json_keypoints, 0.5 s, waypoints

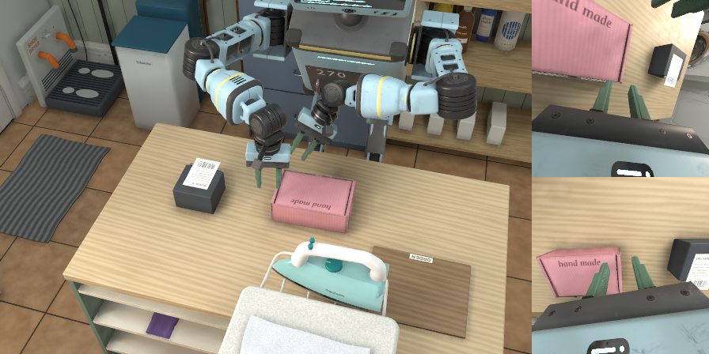R 589 -121 164, 9 0 -100, 20 -98 2, 40. L 442 -75 148, 36 -43 -83, 0 -89 46, 30. Base. Camera 1638 224 1363, -65 -22 -73, -28 96 -4
{"right": {"points": [578.8, -120.9, 283.6, 583.2, -91.3, 163.6, 595.4, -150.0, 164.5]}, "left": {"points": [398.6, -23.7, 247.3, 441.7, -97.0, 159.1, 441.9, -52.7, 136.4]}, "base": [0.0, 0.0, 0.000]}

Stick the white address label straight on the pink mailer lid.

{"right": {"points": [578.8, -120.9, 283.0, 583.2, -91.2, 163.0, 595.5, -150.0, 164.0]}, "left": {"points": [364.6, -80.4, 200.5, 344.5, -183.2, 136.9, 349.2, -149.6, 100.5]}}
